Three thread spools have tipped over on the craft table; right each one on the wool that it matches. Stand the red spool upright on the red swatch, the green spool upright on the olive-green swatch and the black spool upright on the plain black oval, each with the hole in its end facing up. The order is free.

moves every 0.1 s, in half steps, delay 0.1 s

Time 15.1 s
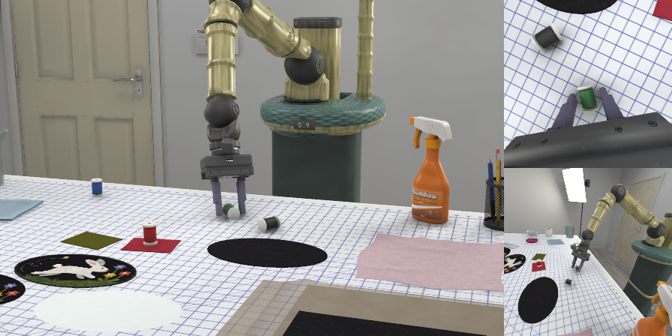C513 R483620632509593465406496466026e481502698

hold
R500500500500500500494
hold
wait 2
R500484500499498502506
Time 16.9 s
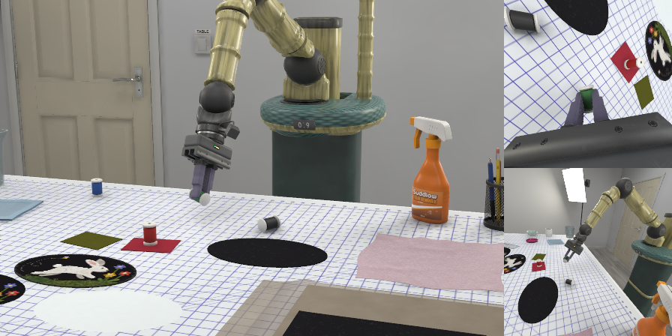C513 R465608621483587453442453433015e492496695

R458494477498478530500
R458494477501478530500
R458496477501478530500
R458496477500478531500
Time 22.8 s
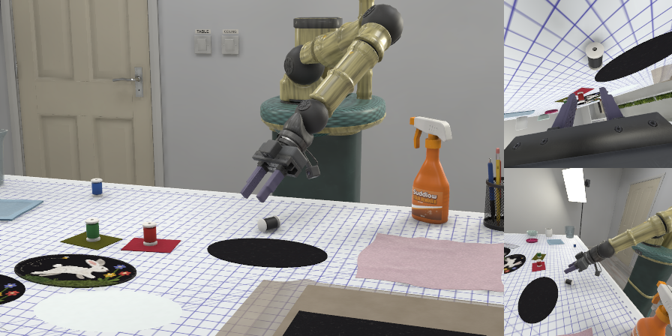C513 R499604611444566450564496423042e574517685

R548514502505500494500
R521522497503500495500
R502524496
R496516496501500498500
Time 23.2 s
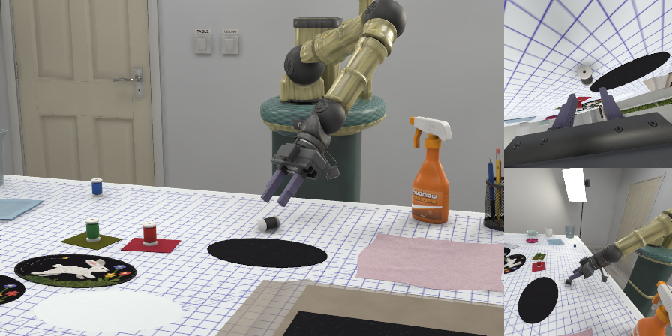C513 R505608611446569452564495423042e574517686

hold
hold
hold
hold
R498510499506502492500
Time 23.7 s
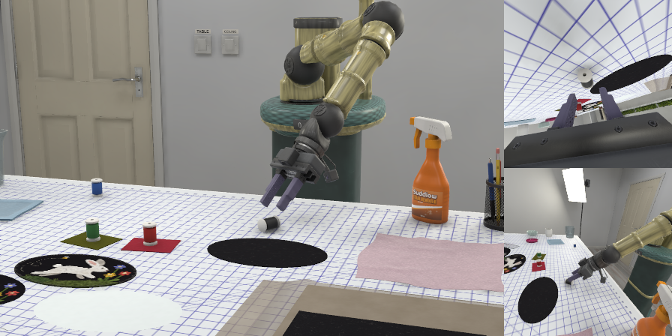C513 R505609611447570452564495423042e574517685

R497520496513504484500
R495526493514504480500
R496528491514502480500
R496524491513502484500
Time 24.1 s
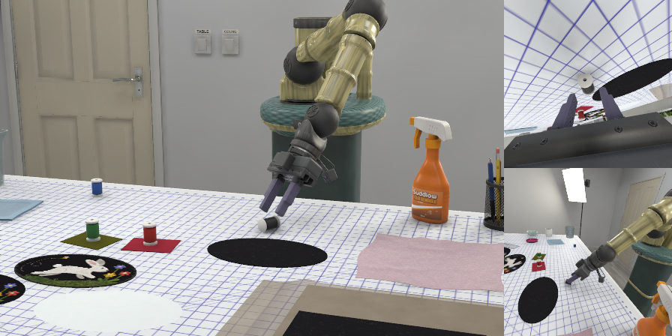C513 R504614610454579460561495421042e555511681

R493522492507502490500
R494518495503500495500
R496514496
hold
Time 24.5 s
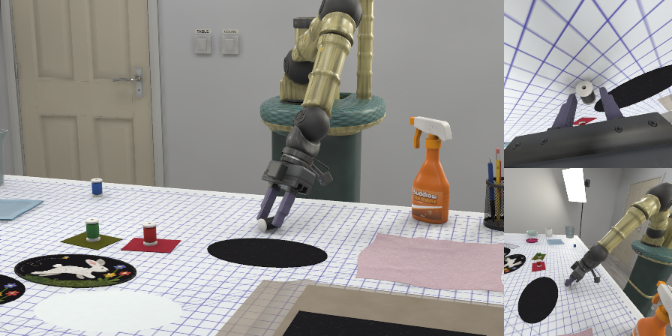C513 R503618608459584464560495420042e547511679

hold
R500498500500500500469
hold
hold
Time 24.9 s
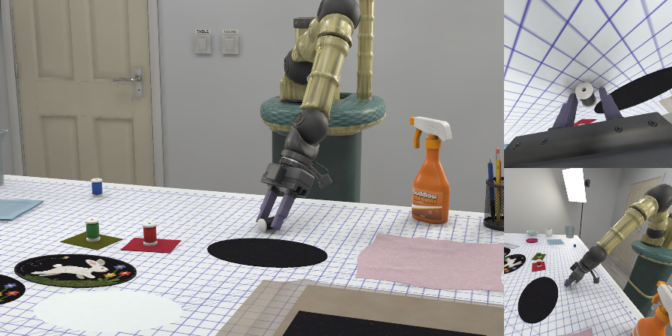C513 R503619608459584464560495420019e546512678

hold
hold
R500500500500500500494
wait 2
R499486502497502496506
R500472500495506493500
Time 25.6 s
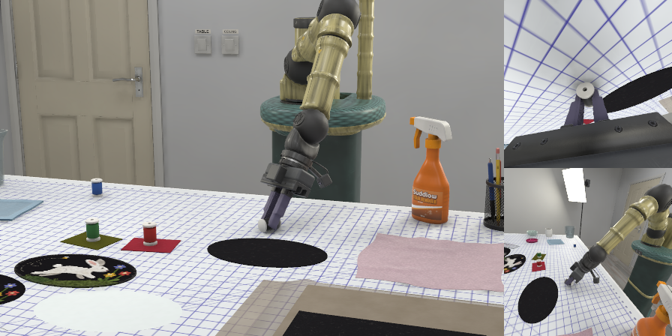C513 R503618608460584464560494420015e546511678

R500468500491510487500
R501472498489512481500
R500476491488514476500
R501478485486518470500
